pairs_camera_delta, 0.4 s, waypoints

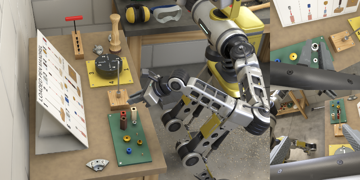R -40 -387 1570, 36 91 -20, -92 31 -22, 110. L -9 33 1427, -73 31 61, 33 -62 71, 15. Base. Camera 1146, 3 -75 -66

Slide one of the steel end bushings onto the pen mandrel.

R: position x=+0 y=+0 z=+0 | L: position x=-43 y=-147 z=+59 rotation rx=+0.9 ry=-20.6 rz=-17.9 grip=-15 | base forward=+0 left=+0 turn_left=+0.0
